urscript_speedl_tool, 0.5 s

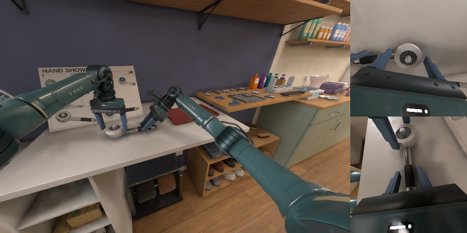R -145 282 464, -70 65 -29, -38 0 93, 44. L -257 258 419, 0 100 0, -100 0 6, 86. Base. Head -20 26. Camera 304, 0 45 89, 100 0 0

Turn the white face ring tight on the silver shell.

speedl(in_tool([0.047, 0.001, -0.109, 0.00, 0.00, 0.00]), a=5) # right
rq_move(154) # right
speedl(in_tool([0.053, -0.006, -0.110, 0.00, 0.00, 0.00]), a=5) # left
rq_move(55) # left
set_base([0.000, 0.000, 0.000])
set_head([0.00, 0.00])
